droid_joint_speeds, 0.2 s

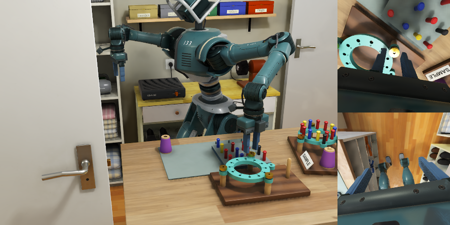R joints 102 27 -87 98 -78 97 -107, 437 -73 240, 0 0 -100, 0 -100 0, 110. L joints 54 121 -81 94 -72 67 -110, 169 658 113, 0 0 -100, -99 -17 0, 34. Torso joints 412. Base. Camera 859 1546 673, -36 -86 -36, -92 40 -3

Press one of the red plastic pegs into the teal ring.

[0.00, 0.00, 0.00, -0.01, 0.00, 0.00, 0.00, 0.00, -0.01, 0.05, 0.16, 0.28, -0.08, 0.07, 0.88, 0.70, -0.002, 0.000, 0.000, 0.00]
